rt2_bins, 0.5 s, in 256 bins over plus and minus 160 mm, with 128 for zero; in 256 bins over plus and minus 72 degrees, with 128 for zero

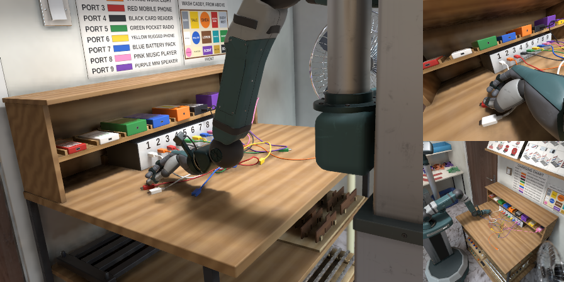R 40 693 800, -53 65 -54, 74 67 8, 13, tips 18 34 124, 24 62 126, 7 63 126. Base. Camera -554 8 1117, 75 61 -25, 61 -79 -8

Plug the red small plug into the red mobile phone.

0 124 122 127 131 125 130 202 126 126 128 128 128 128 128 128 128 128 128 128
